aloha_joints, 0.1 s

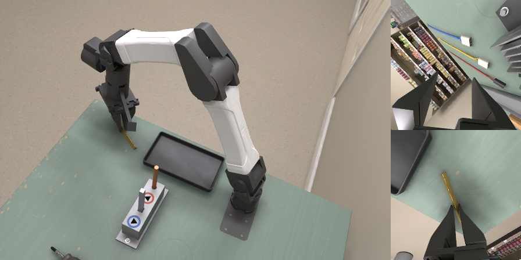R joints -14 33 87 59 89 27, 427 -366 12, 3 1 -100, 66 75 3, 13. L joints -40 -43 151 30 43 7, 285 322 115, 83 -26 -50, -12 78 -61, 75. Camera 132 216 845, 11 -62 -78, -93 -34 15
[-0.703, -0.755, 2.630, 0.515, 0.749, 0.115, 1.00, -0.243, 0.570, 1.523, 1.023, 1.550, 0.479, 0.17]

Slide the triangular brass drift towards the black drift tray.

[-0.703, -0.755, 2.630, 0.515, 0.749, 0.115, 1.00, -0.301, 0.533, 1.581, 1.005, 1.545, 0.625, 0.17]
